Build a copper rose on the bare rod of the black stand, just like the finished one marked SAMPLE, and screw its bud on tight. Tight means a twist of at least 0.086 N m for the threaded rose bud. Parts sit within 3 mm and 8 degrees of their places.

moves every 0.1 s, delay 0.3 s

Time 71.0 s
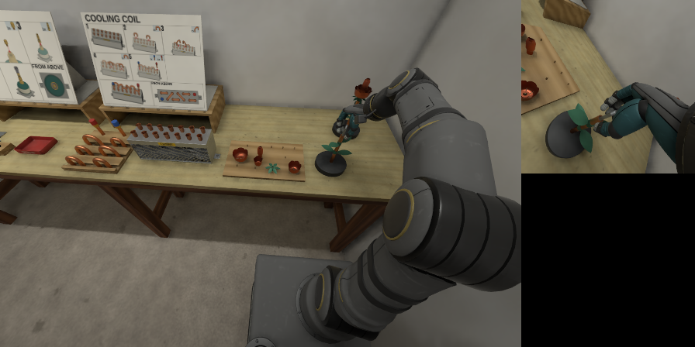C552 R562596366497600498477501597022t512522605i520557606m506556606e543544269

hold
R501497501
hold
hold
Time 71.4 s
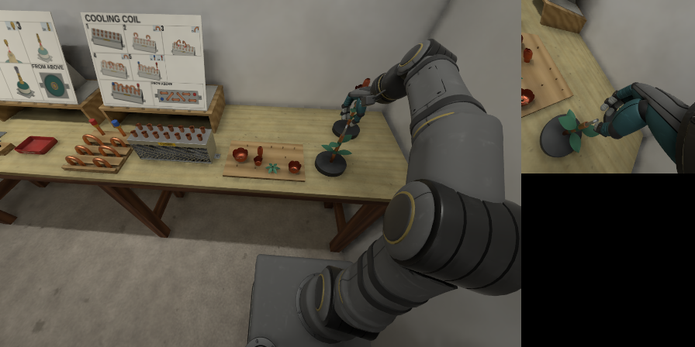C552 R561583366500600500477500597022t512522605i520557606m506556606e543544269

hold
Rt500496501i500504501m499497498
Rt500487502i498515502m498487488
Rt500476500i496524500m499480472
Rt500473498i496525497m500486468
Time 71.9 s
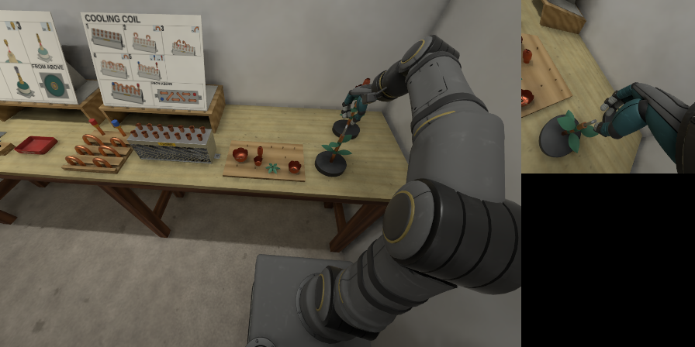C552 R562582366500600500477500597022t512522605i520557606m506556606e543544269

Rt501480497i495517496m501494472
Rm501499487
Rm500499494
Rm500500496
